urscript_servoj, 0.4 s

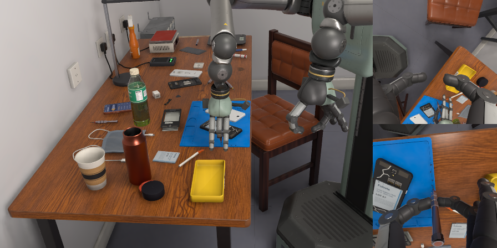R joints 102 14 -114 90 -70 10 107, 550 -60 54, 3 -2 -100, 52 85 0, 5, tips 0 -13 129, 23 81 144, 0 10 131, -23 81 144. L joints 137 55 -123 125 -77 14 -25, 473 288 217, 18 1 -98, 98 -2 18, 26, tips 0 23 129, 23 -102 129, 0 -21 131, -23 -102 129. Torso joints 630. Base. Camera 1066 996 770, -30 -81 -49, -92 39 -8
servoj([1.7845, 0.2449, -1.9869, 1.5660, -1.2184, 0.1733, 1.8628]) # right
rq_move(245) # right
set_thumb([0.000, -0.013, 0.129]) # right
set_index([0.023, 0.081, 0.144]) # right
set_middle([0.000, 0.010, 0.131]) # right
set_ring([-0.023, 0.081, 0.144]) # right
servoj([2.3907, 0.9628, -2.1513, 2.1862, -1.3434, 0.2530, -0.4413]) # left
rq_move(202) # left
set_thumb([0.000, 0.023, 0.129]) # left
set_index([0.023, -0.102, 0.129]) # left
set_middle([0.000, -0.021, 0.131]) # left
set_ring([-0.023, -0.102, 0.129]) # left
set_torso([0.630])
set_base([0.000, 0.000, 0.0000])

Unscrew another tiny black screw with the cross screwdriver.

servoj([1.7824, 0.2313, -1.9866, 1.5448, -1.2196, 0.1789, 1.8559]) # right
rq_move(255) # right
set_thumb([0.000, 0.008, 0.113]) # right
set_index([0.023, 0.082, 0.144]) # right
set_middle([0.000, -0.023, 0.099]) # right
set_ring([-0.023, 0.082, 0.144]) # right
rq_move(201) # left
set_thumb([0.000, 0.024, 0.129]) # left
set_base([0.000, 0.000, 0.0001])
